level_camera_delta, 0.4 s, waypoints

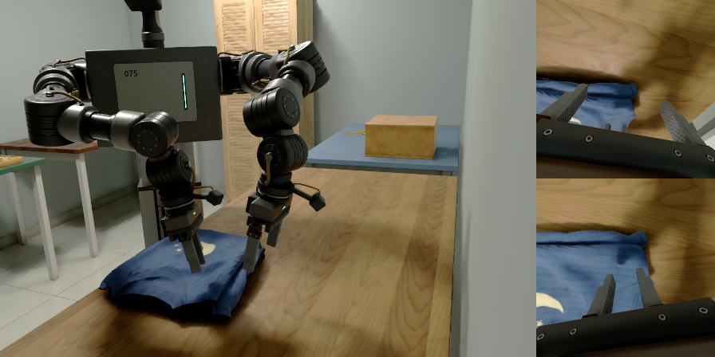R -166 416 876, 22 97 -8, -5 -7 -100, 33. L -27 373 827, -23 97 9, -37 0 -93, 110. Base. Camera 527, -1 26 97, 100 4 0

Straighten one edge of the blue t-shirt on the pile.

R511519494506537494500 L500502500501500500500 B500500500
